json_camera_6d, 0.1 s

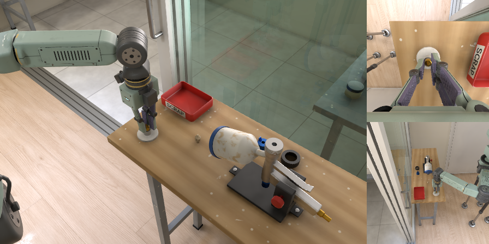R -103 5 939, 4 70 71, 68 -54 49, 14. Base. Camera 714, -5 -70 -72
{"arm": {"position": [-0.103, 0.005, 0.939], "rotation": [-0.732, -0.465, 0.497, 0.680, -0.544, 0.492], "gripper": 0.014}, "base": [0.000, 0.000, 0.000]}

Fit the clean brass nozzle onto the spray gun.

{"arm": {"position": [-0.103, 0.003, 0.937], "rotation": [-0.732, -0.465, 0.497, 0.680, -0.544, 0.491], "gripper": 0.000}, "base": [0.000, 0.000, 0.000]}
